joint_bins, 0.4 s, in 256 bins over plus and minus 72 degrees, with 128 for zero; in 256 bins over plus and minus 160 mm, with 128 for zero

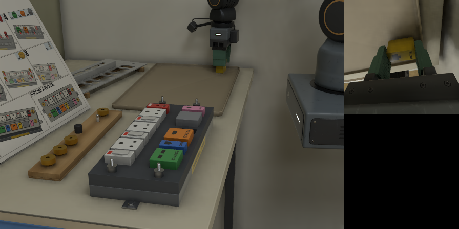R joints 45 29 114 0 37 -33, 353 -293 39, 0 0 -100, -22 -98 0, 44. Torso joints 475. Base. Camera 345 1098 381, 11 -93 -35, -99 -11 -1

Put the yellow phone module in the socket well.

128 122 128 128 134 128 92 128 128 128 128
